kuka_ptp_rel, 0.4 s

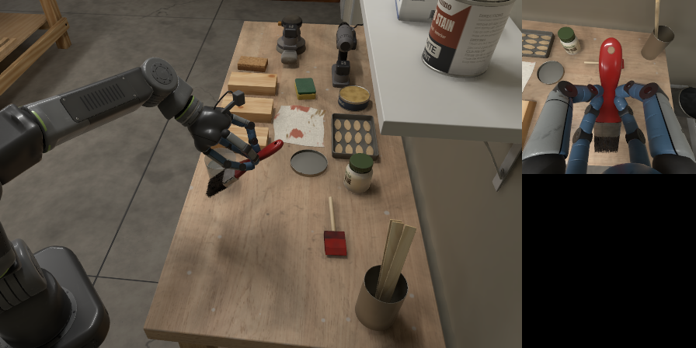R joints 91 19 105 107 116 -64 29, 530 -118 234, 51 -50 -70, -86 -22 -46, 18, tips 0 -22 144, 22 2 144, 9 12 149, -11 -11 149. Camera 150 -642 821, 44 56 -70, 78 -62 -1

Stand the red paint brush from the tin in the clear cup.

PTP_REL {A1 -5.39, A2 -18.18, A3 1.48, A4 2.10, A5 -3.24, A6 1.08, A7 18.21}
GRIP(3.6)
